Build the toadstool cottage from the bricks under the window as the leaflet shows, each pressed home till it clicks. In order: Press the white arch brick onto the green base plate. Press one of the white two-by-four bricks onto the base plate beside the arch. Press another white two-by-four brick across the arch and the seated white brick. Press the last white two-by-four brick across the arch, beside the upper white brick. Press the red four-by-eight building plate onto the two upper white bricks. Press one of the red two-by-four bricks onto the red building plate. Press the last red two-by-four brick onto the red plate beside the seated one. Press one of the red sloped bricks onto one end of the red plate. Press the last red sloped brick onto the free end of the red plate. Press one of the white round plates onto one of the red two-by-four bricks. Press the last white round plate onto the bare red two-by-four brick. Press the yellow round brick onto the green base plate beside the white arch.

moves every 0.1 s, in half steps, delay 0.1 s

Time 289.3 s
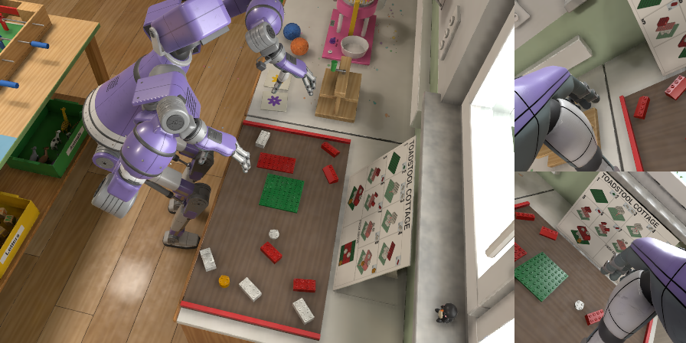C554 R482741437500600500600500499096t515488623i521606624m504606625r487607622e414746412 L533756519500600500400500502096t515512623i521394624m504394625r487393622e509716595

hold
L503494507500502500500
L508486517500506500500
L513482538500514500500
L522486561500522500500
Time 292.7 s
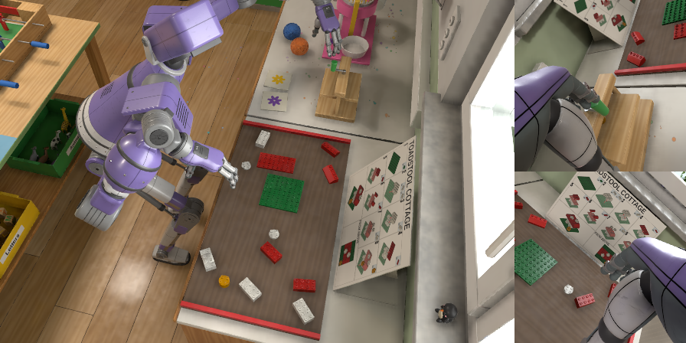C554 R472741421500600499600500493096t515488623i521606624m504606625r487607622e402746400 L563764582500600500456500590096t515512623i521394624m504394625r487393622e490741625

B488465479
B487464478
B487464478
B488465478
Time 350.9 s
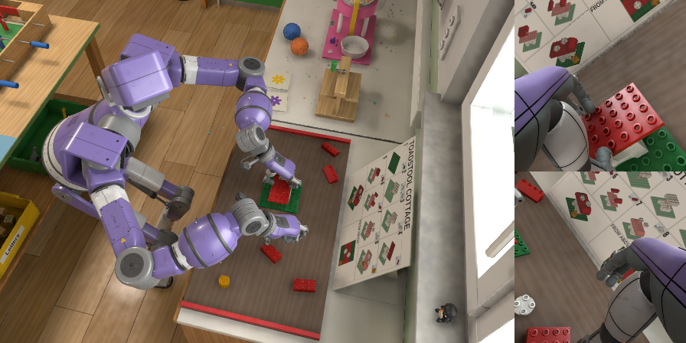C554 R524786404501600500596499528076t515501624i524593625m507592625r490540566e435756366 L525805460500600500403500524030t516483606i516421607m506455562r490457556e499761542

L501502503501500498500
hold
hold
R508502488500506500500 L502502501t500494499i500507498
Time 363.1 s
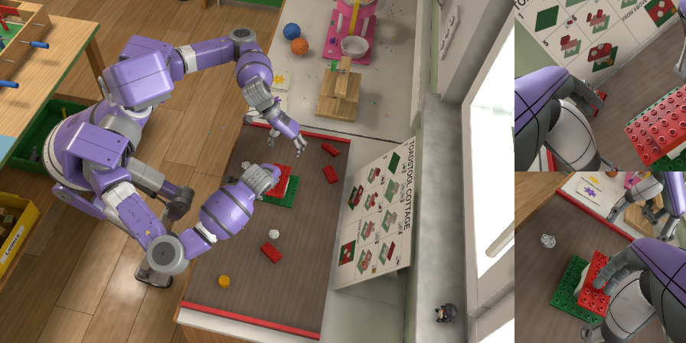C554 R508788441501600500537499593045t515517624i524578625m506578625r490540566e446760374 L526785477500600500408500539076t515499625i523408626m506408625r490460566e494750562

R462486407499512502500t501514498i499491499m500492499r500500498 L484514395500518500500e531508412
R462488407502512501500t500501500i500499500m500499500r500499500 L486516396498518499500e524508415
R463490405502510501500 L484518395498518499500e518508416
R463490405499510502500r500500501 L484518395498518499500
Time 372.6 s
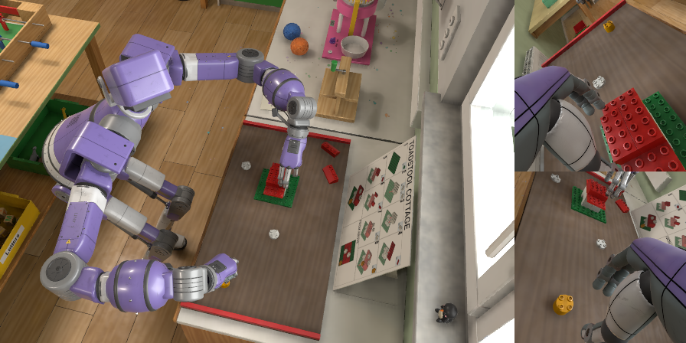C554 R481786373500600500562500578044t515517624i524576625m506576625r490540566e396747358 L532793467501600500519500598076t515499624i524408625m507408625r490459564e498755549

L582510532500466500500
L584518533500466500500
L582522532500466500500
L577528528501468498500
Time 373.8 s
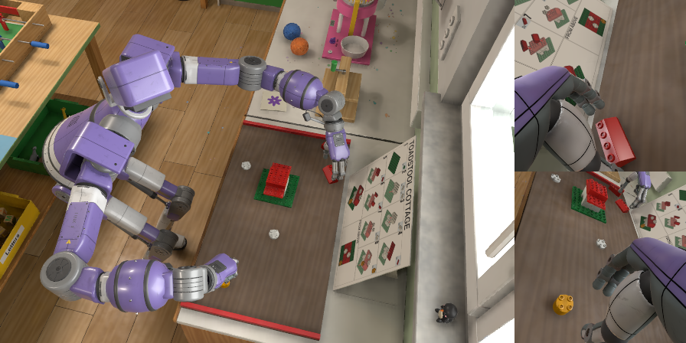C554 R481786373500600500562500578044t515517624i524576625m506576625r490540566e396747358 L567805480500600500470500595076t515499624i524408625m507407626r490460566e500757541

hold
hold
L502514497
L504528493
L503534495500502500500
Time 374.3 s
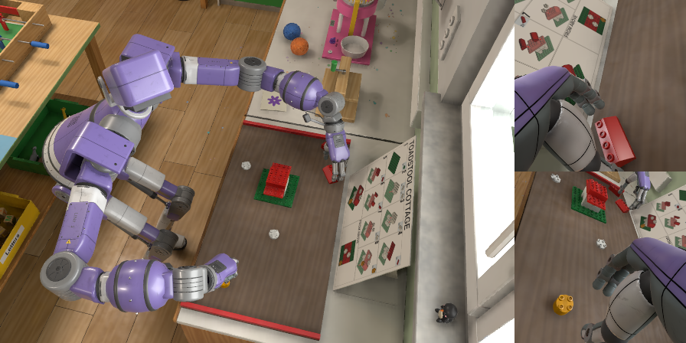C554 R481786373500600500562500578044t515517624i524576625m506576625r490540566e396747358 L568808479500600500470500595076t515499624i524408625m507407626r490460566e500759539

L501530498t500496500i499504500m500503500
L500522500t500494500i499506500m500505500
L500512500t500494500i500506500m500505500
L500506500t500494500i500506500m500505500
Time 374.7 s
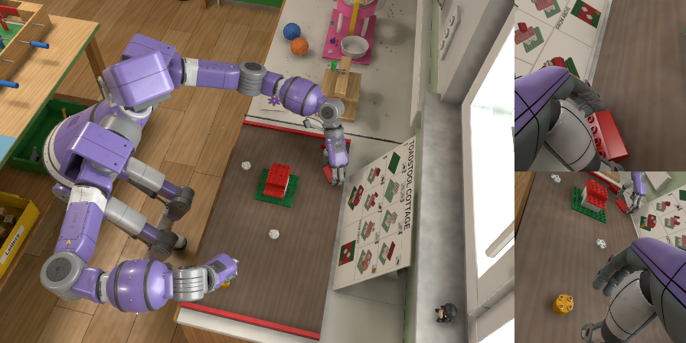C554 R481786373500600500562500578044t515517624i524576625m506576625r490540566e396747358 L568812479500600500471500596066t515494624i523414625m507412626r490460566e499761538

Lt500494500i500505500m500505500
Lt500495500i500501500m500505500
Lt500500501m500501500
Lt501485499i500508500m499506499r500500499
L500498500t502469495i499516499m499514497r500500497
L498484499500498500500t503458489i498521497m499520495
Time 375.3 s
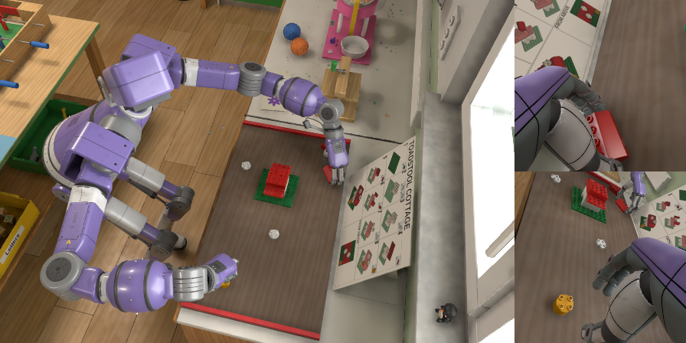C554 R481786373500600500562500578044t515517624i524576625m506576625r490540566e396747358 L568813479500600500471500596059t515490624i524416625m506416625r490460565e499761538

L493468496500496500500i498521497r500500497e500480517
L481450489500490500500t503459489i498523497m500521495r500500497e500472536
L467440480500482500500
L451440472500472500500r500500497
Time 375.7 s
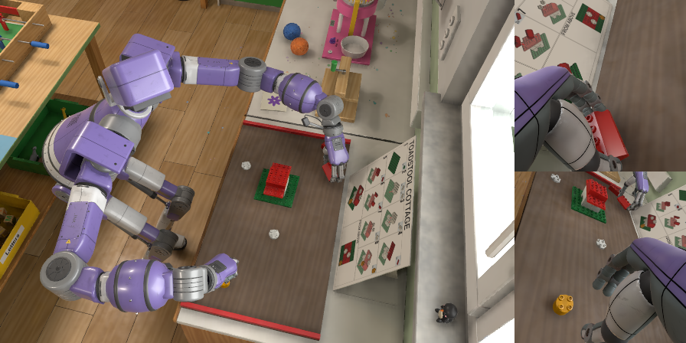C554 R481786373500600500562500578044t515517624i524576625m506576625r490540566e396747358 L565805477500600500466500594057t515488625i523416625m506416625r490459561e499756545

L441446465499466502500
L437458465499464502500r500499497
L435464464499464502500
L438472463499464502500
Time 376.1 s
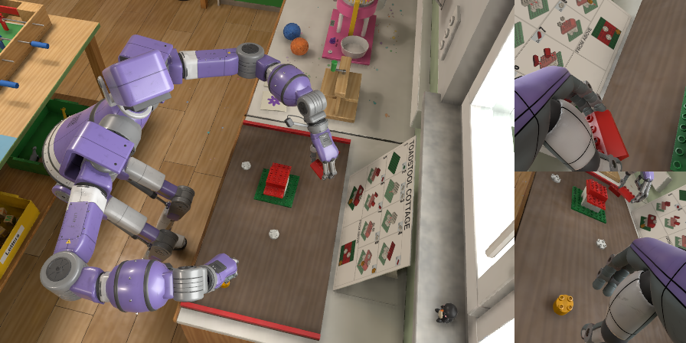C554 R481786373500600500562500578044t515517624i524576625m506576625r490540566e396747358 L553794470500600500444500583057t515488625i523416625m506416625r490459558e498751552

L438478463499464502500r500499499
L437484465499464502500
L439486466500464500500
L437490465500464500500e509484470
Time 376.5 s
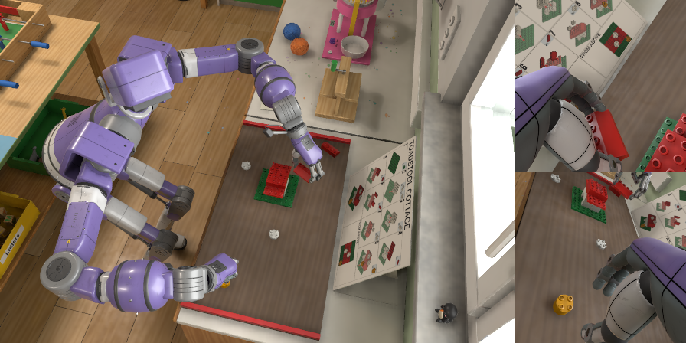C554 R481786373500600500562500578044t515517624i524576625m506576625r490540566e396747358 L540790463500600500424500565057t515488625i523416625m506416625r490458556e499748550

L436496466499464502500e510486461
L439504469499464502500
L441512472501464503500
L448522477502468501500
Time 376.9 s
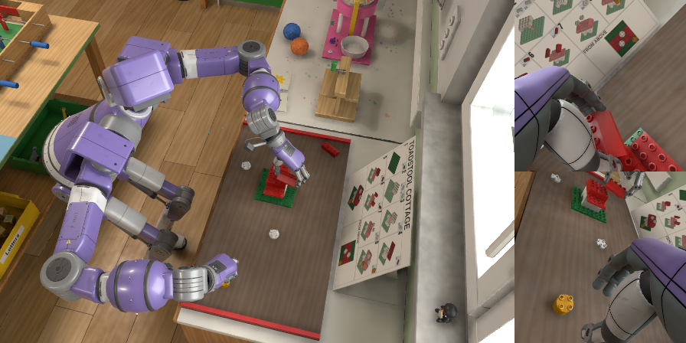C554 R481786373500600500562500578044t515517624i524576625m506576625r490540566e396747358 L526789456500600499410500543057t515488625i523416625m506416625r490458556e501746541

L458532484500474500500
L473534494500484500500
L487528501500492500500
L496516502
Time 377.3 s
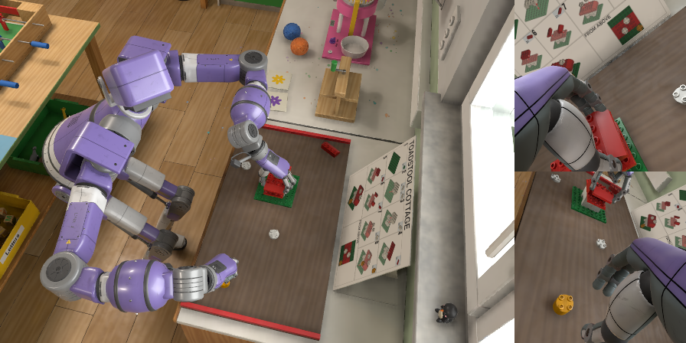C554 R481786373500600500562500578044t515517624i524576625m506576625r490540566e396747358 L519796453500600500404500527057t515488625i523416625m506416625r490458556e501750536

hold
hold
L502500501
hold
L500500500
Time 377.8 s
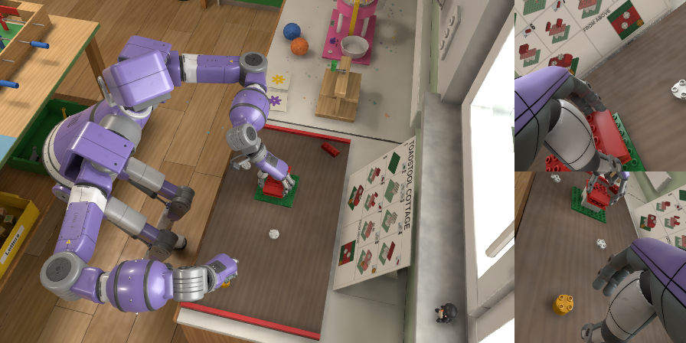C554 R481786373500600500562500578044t515517624i524576625m506576625r490540566e396747358 L518797454500600500404500527057t515488625i523416625m506416625r490458556e501751536

L502502501499498502500
L504506505
L504508508497498501500
L502508504497498501500
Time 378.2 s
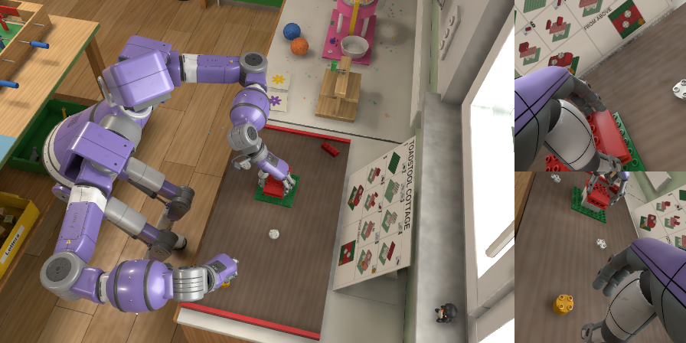C554 R481786373500600500562500578044t515517624i524576625m506576625r490540566e396747358 L519798454499600499403500526057t515488625i523416625m506416625r490458556e501751538

L500506500
L500504500
L500504500
hold
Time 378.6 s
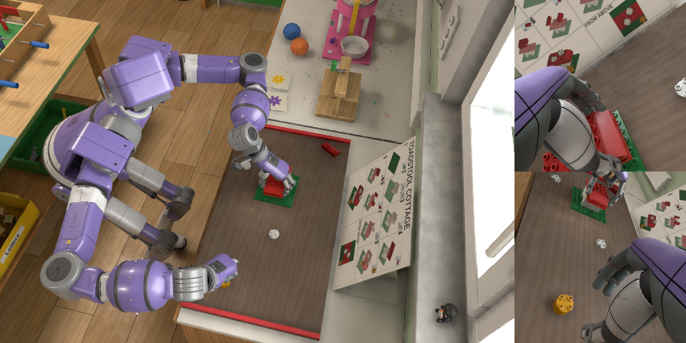C554 R481786373500600500562500578044t515517624i524576625m506576625r490540566e396747358 L519799455499600498403500525057t515489625i524416625m506416625r490458556e501752538

L502502501
L501502503
hold
L499504502e500494500
L498508499
L500514500
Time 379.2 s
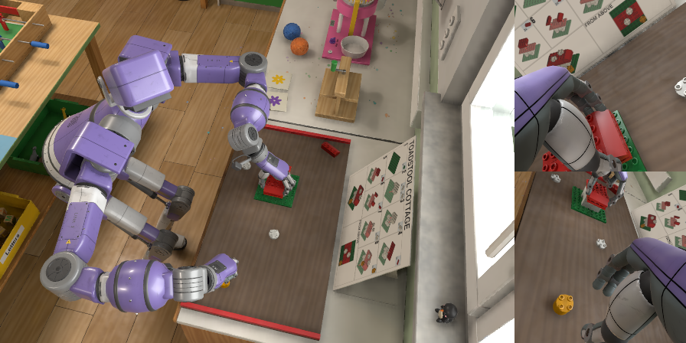C554 R481786373500600500562500578044t515517624i524576625m506576625r490540566e396747358 L519799455499600498403500525057t515488625i524416626m507416625r490458556e501751538

L502518501
L502524501
L502528501502500504500
L500532500503500509500
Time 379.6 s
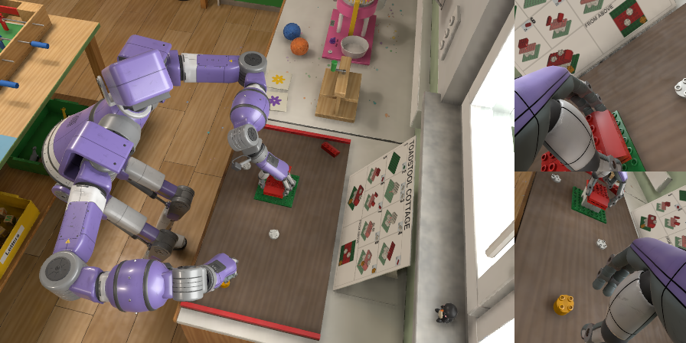C554 R481786373500600500562500578044t515517624i524576625m506576625r490540566e396747358 L519800454500600497403500525057t515489624i523417626m506417625r490458556e501752538

L499528502506500506500
L499528502508500498500
L497528501507500493500
L496528502504500491500
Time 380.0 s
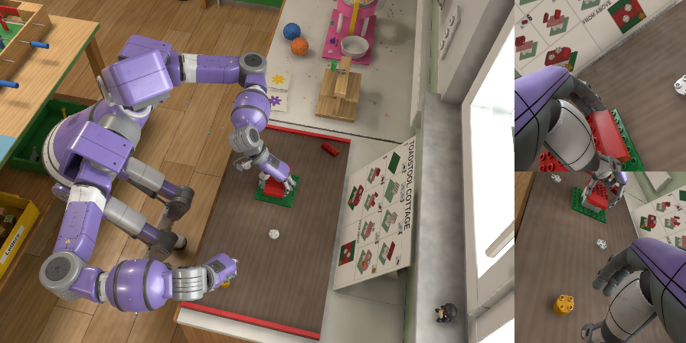C554 R481786373500600500562500578044t515517624i524576625m506576625r490540566e396747358 L519800454500600500403500525057t515490624i523418625m506418624r490458556e501752536

L498526503498500496500
L499526504493502507500
L501520503493502510500
L501514503501500506500
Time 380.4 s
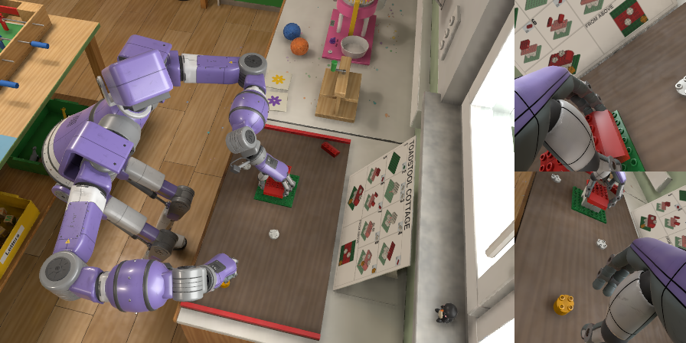C554 R481786373500600500562500578044t515517624i524576625m506576625r490540566e396747358 L519801454501600496403501525057t515490624i523418625m506417624r490458556e500753539

L499508502
L499502502
L499500502
hold
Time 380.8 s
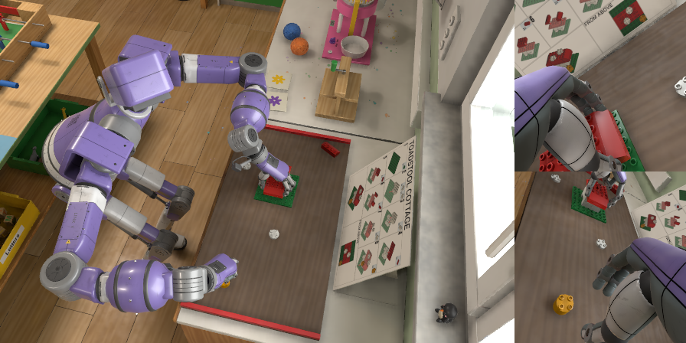C554 R481786373500600500562500578044t515517624i524576625m506576625r490540566e396747358 L519800455500600497403501525057t515490624i524418625m507417625r490458556e501753538

hold
Lt502467493i499516498m499515497r500499499
L500500500t501489499i500505499m500505499r500499500
Lt500501500i500499500m500499500r500501500
Lt500501500i500499500m500499500r500501501
L500498500t500501500i500498500m500499500
L500494500t500501500i500498500m500498500
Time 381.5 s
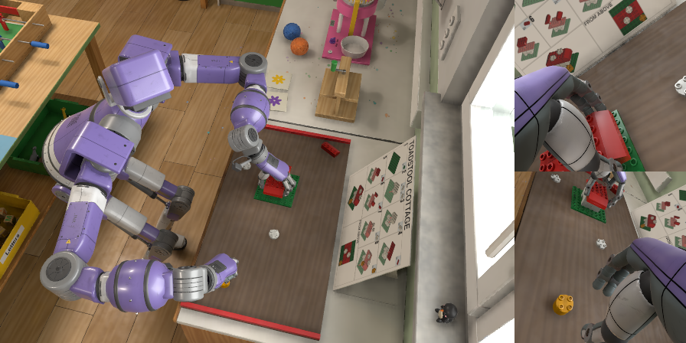C554 R481786373500600500562500578044t515517624i524576625m506576625r490540566e396747358 L519800455500600498403500525062t515493624i524416625m507415625r490458557e501753538

L500488500t500505499i500495500m500495500r500500501e502486501
L502482501t500508499i500492500m500491500r500501505
L508474510500502500500t500505500i500495500m500494500r500501505
L518468520500506500500t500501501r500501506
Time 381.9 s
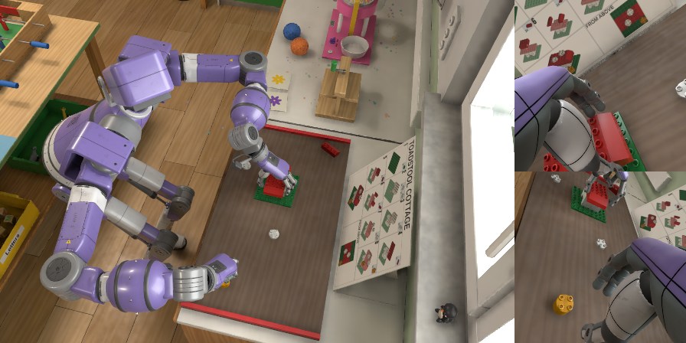C554 R481786373500600500562500578044t515517624i524576625m506576625r490540566e396747358 L519797455499600498403500525075t515499624i524409625m507408625r490459560e501750539

L537468537500512500500t500500501r500501504
L554472556500516500500r500501503
L565484568500520500500m500500501r500500502
L569492573501522498500e479492570
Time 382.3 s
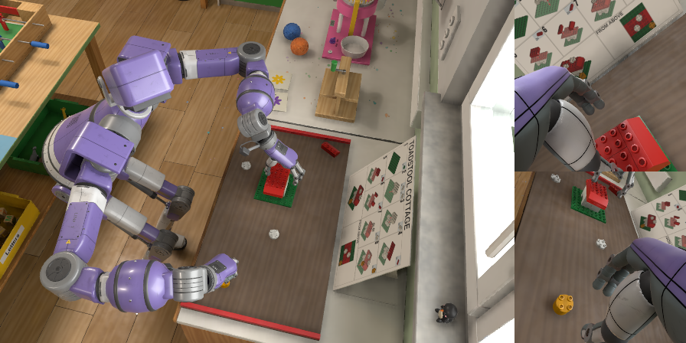C554 R481786373500600500562500578044t515517624i524576625m506576625r490540566e396747358 L528791464499600498406500534077t515499625i524408625m507407625r490460565e498748552

L572498575503522499500e477494566
L572502575500522500500e477500555
L572508575500522500500e479506546
L574514576501522498500e480504540
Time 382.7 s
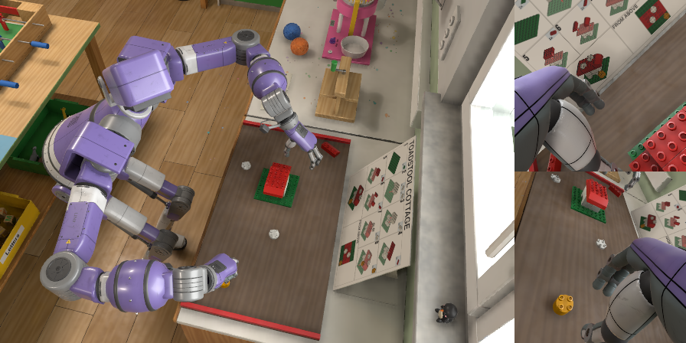C554 R481786373500600500562500578044t515517624i524576625m506576625r490540566e396747358 L544791481499600499413499550077t515499625i524408625m507407626r490459566e493747564

L572518575501524498500
L571522574501522498500
L565526568501520498500
L561530563501520498500
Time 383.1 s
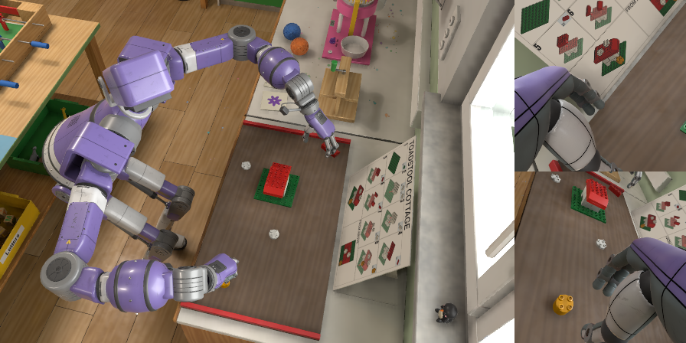C554 R481786373500600500562500578044t515517624i524576625m506576625r490540566e396747358 L559795496499600500422500563077t515499625i524408625m507407626r490459566e491750568

L548534550501516498500
L536534536501512498500
L522534525
L510526509501504498500
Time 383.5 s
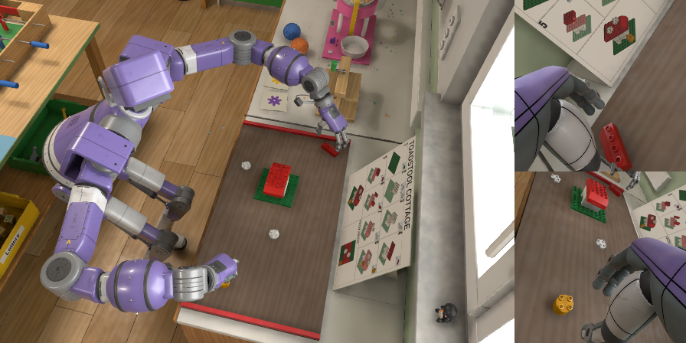C554 R481786373500600500562500578044t515517624i524576625m506576625r490540566e396747358 L569802507499600500430500571077t515499625i524408625m507407626r490459566e492754566

L505516503
L502504501500500500500
hold
hold
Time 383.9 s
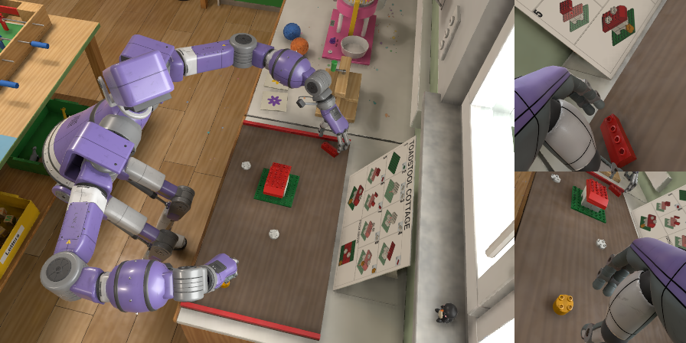C554 R481786373500600500562500578044t515517624i524576625m506576625r490540566e396747358 L570805507500600500430500572077t515499625i524408625m507407626r490459566e492755566

L502514497
L504530493500502500500
L503536495
L502530497t500498500i500503500m500502500
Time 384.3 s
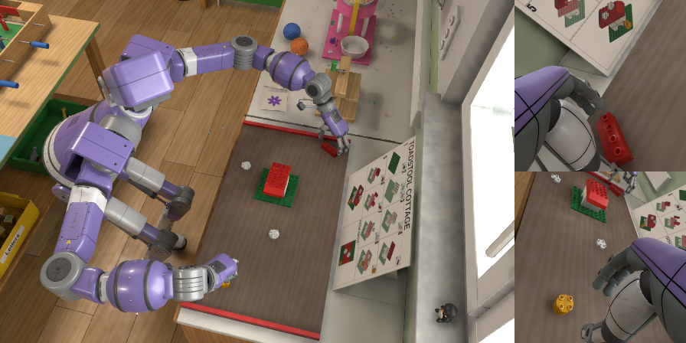C554 R481786373500600500562500578044t515517624i524576625m506576625r490540566e396747358 L570810506500600500431500572077t515499625i524408625m507407626r490459566e492757564

L500520500t500496500i500505500m500505500
L500512500i500505500
L500506500t500496500i500505500m500505500
Lt500496500i500505500m500505500
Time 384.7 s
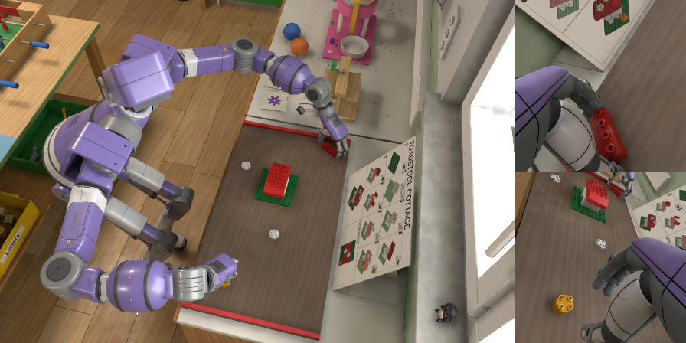C554 R481786373500600500562500578044t515517624i524576625m506576625r490540566e396747358 L570813506500600500431500572067t515495625i524414625m507412626r490459566e492758564

Li500505500m500505500
Lt500496500i500505500m500505500
Lt500501500i499500500m500505500
L498496499t500499500i500501500m500501500
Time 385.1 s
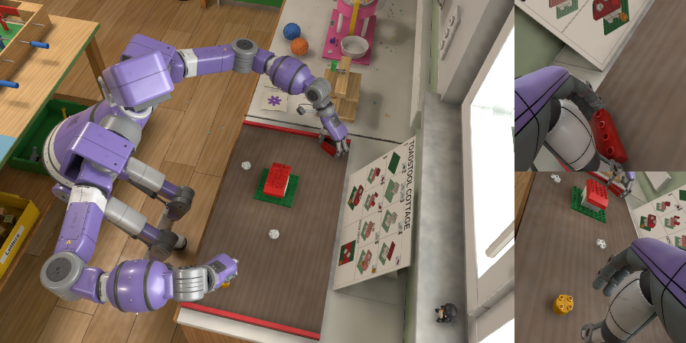C554 R481786373500600500562500578044t515517624i524576625m506576625r490540566e396747358 L570813506500600500431500572061t515494625i524418625m507418626r490459566e492759564

L492484497500498500500t501484499i499507499m500506498r500500499e496486509
L486470493500494500500t502467495i499515498m499513496r500500497e494478515
L466458479500488500500t503458491i498520497m499519495e490474525
L445456467500482500500r500500497
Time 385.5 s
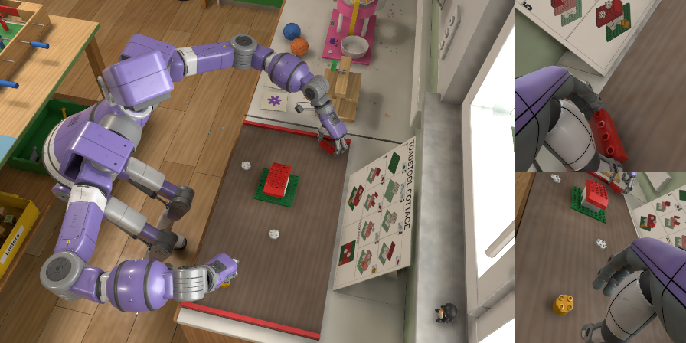C554 R481786373500600500562500578044t515517624i524576625m506576625r490540566e396747358 L566807504500600500428500569058t515491624i523419625m506418625r490459563e491755567

L427454455500474500500t503458490i499523496m500521494r500500497
L415462450500470500500i499523496r500500497
L410468447499468502500r500500497
L408472443499468502500
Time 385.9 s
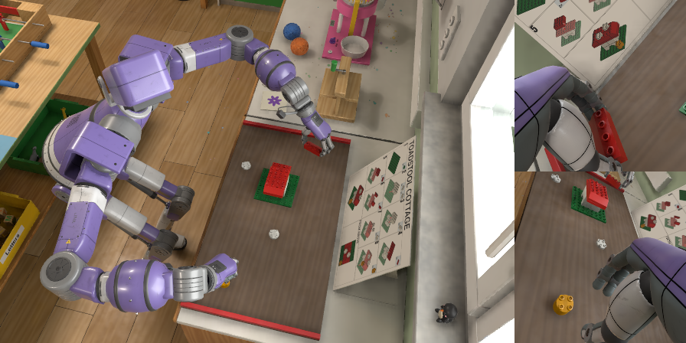C554 R481786373500600500562500578044t515517624i524576625m506576625r490540566e396747358 L549799494501600500415500553057t514491625i524419625m507419625r490459560e489751571

L413478443499470502500r500499497
L416484446499470502500e520488467
L431494456499474502500
L444500462501480503500t505458490r500499499
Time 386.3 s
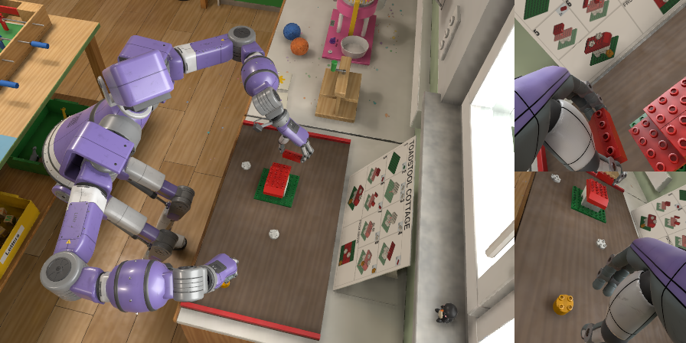C554 R481786373500600500562500578044t515517624i524576625m506576625r490540566e396747358 L532795483501600500406501533057t514491625i524419625m507419625r490458557e492749566

L460508470501486503500
L475512480500492500500
L488510492
L495504497
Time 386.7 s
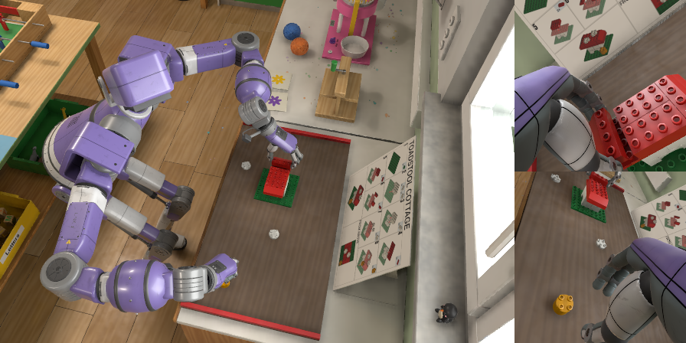C554 R481786373500600500562500578044t515517624i524576625m506576625r490540566e396747358 L526797479500600500404501527057t515491625i524419625m507419625r490458556e495750561

hold
hold
L502504497498498503500
L503510495497496505500
L502510494497498505500
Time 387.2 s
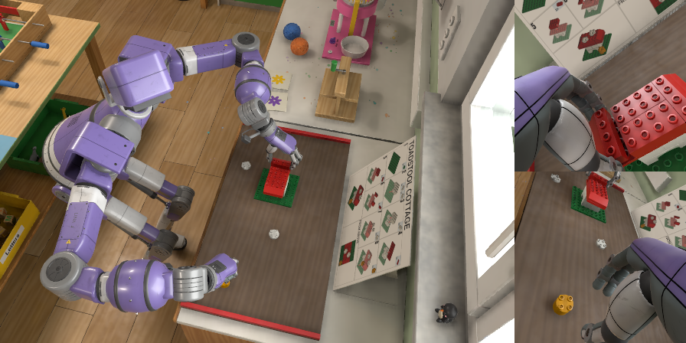C554 R481786373500600500562500578044t515517624i524576625m506576625r490540566e396747358 L526798478499600499403499526057t515491625i524419625m507419625r490458556e495751561

L499506497
L500504500498500499500
L500504500
L500504500
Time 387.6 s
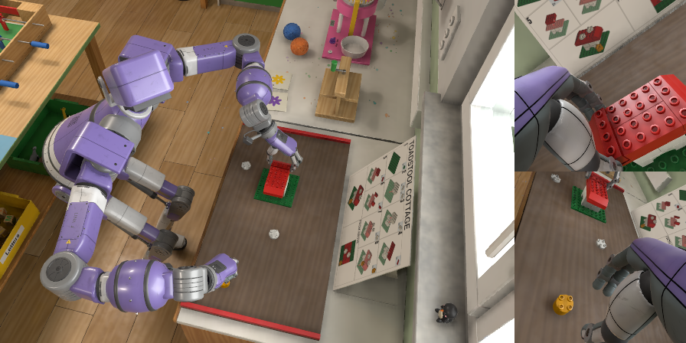C554 R481786373500600500562500578044t515517624i524576625m506576625r490540566e396747358 L526799477498600497403499525057t515491625i524419625m507419625r490458556e495752561

L499502502
L498502499
hold
L501504498
L502504501
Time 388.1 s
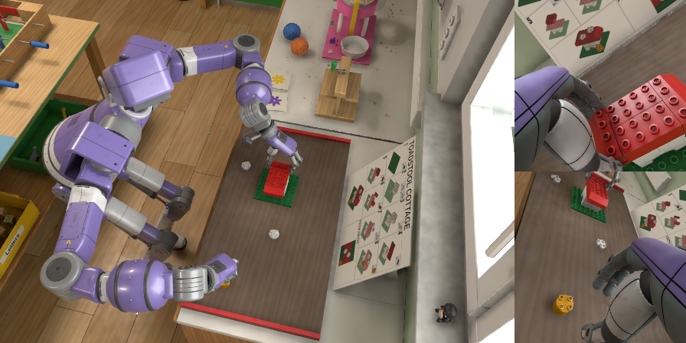C554 R481786373500600500562500578044t515517624i524576625m506576625r490540566e396747358 L526799477498600497403499525057t515491625i524419625m507419625r490458556e495752561

L502510501
L500516500
L500522500m499520495r499499499
L500526500
